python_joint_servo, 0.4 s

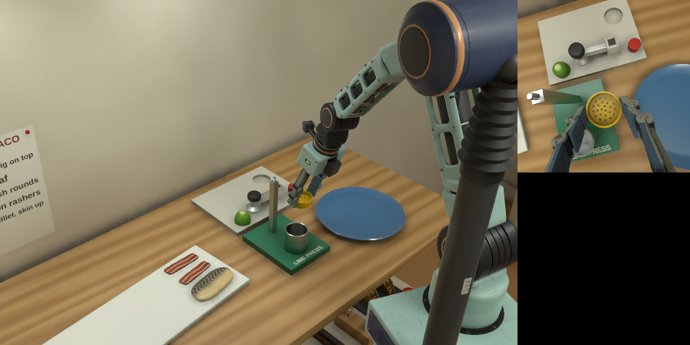R joints -10 23 2 118 8 19 -18, 532 117 127, 32 12 -94, 39 -92 1, 57. Torso joints 408. Base. Camera -643 655 1025, 79 -28 -54, -33 -94 1
arm.servo_j([-0.167, 0.401, 0.036, 2.060, 0.134, 0.332, -0.319])
arm.gripper.move(0.057)
torso.move(0.408)
base.move(0.000, 0.000, 0.000)

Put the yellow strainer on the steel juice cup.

arm.servo_j([-0.352, 0.318, -0.022, 2.235, 0.091, 0.244, -0.151])
arm.gripper.move(0.047)
